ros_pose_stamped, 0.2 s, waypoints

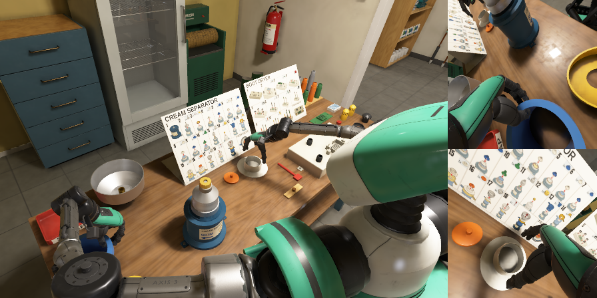R 696 -94 812, 0 0 -100, 94 34 0, 96, tips 15 -9 124, 24 102 125, 7 102 125, -10 40 66, -22 39 59. L 458 520 816, -9 25 -96, -33 91 26, 12, tips 15 -32 125, 24 -59 126, 6 -59 125, -10 -40 66, -22 -39 60. Camera -80 401 1586, 70 -31 -64, -36 -93 6
right_pose: {position: {x: 0.6964, y: -0.0943, z: 0.8120}, orientation: {x: -0.574, y: -0.819, z: 0.000, w: 0.003}}
right_gripper: {position: 0.0960}
right_thumb: {thumb_x: 0.0147, thumb_y: -0.0091, thumb_z: 0.1236}
right_index: {index_x: 0.0239, index_y: 0.1023, index_z: 0.1249}
right_middle: {middle_x: 0.0065, middle_y: 0.1024, middle_z: 0.1252}
right_ring: {ring_x: -0.0097, ring_y: 0.0405, ring_z: 0.0657}
right_little: {little_x: -0.0218, little_y: 0.0394, little_z: 0.0591}
left_pose: {position: {x: 0.4579, y: 0.5201, z: 0.8163}, orientation: {x: 0.170, y: -0.976, z: -0.132, w: 0.022}}
left_gripper: {position: 0.0118}
left_thumb: {thumb_x: 0.0152, thumb_y: -0.0321, thumb_z: 0.1246}
left_index: {index_x: 0.0238, index_y: -0.0591, index_z: 0.1256}
left_middle: {middle_x: 0.0062, middle_y: -0.0586, middle_z: 0.1251}
left_ring: {ring_x: -0.0099, ring_y: -0.0399, ring_z: 0.0659}
left_little: {little_x: -0.0215, little_y: -0.0387, little_z: 0.0597}

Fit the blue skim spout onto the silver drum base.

right_pose: {position: {x: 0.6965, y: -0.0942, z: 0.8121}, orientation: {x: -0.574, y: -0.819, z: 0.000, w: 0.002}}
right_gripper: {position: 0.0954}
right_thumb: {thumb_x: 0.0148, thumb_y: -0.0091, thumb_z: 0.1236}
right_middle: {middle_x: 0.0064, middle_y: 0.1029, middle_z: 0.1247}
right_ring: {ring_x: -0.0098, ring_y: 0.0405, ring_z: 0.0658}
right_little: {little_x: -0.0209, little_y: 0.0395, little_z: 0.0584}
left_pose: {position: {x: 0.4580, y: 0.5201, z: 0.8162}, orientation: {x: 0.169, y: -0.976, z: -0.132, w: 0.022}}
left_gripper: {position: 0.0114}
left_thumb: {thumb_x: 0.0152, thumb_y: -0.0308, thumb_z: 0.1244}
left_index: {index_x: 0.0237, index_y: -0.0606, index_z: 0.1253}
left_middle: {middle_x: 0.0062, middle_y: -0.0536, middle_z: 0.1251}
left_ring: {ring_x: -0.0100, ring_y: -0.0399, ring_z: 0.0659}
left_little: {little_x: -0.0213, little_y: -0.0386, little_z: 0.0597}
